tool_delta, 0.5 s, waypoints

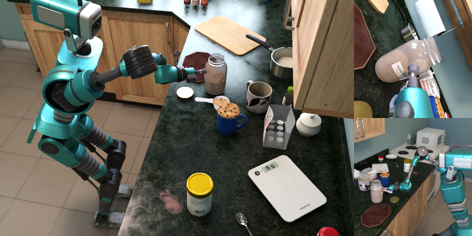R 94 900 1143, 95 12 29, 19 -95 -23, 0. Camera 1012, -2 72 70, 100 3 0

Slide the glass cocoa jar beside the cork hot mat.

R499497469500500500500
